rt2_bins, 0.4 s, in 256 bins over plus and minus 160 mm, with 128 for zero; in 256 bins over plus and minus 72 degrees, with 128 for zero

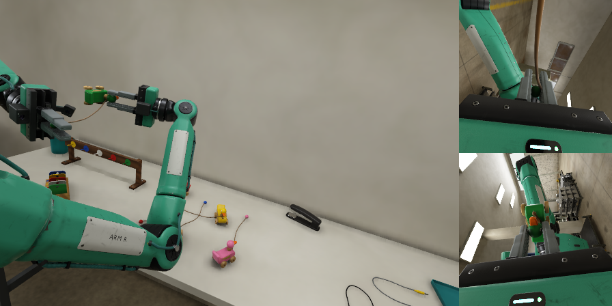R 533 -86 1293, -40 91 7, 0 8 -100, 23. L 313 -168 1264, -21 -97 -14, 2 -14 99, 12. Camera -38 -616 1451, 90 25 -35, 33 -93 17

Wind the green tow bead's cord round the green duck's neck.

0 128 128 128 128 128 128 255 148 143 221 139 169 136 254
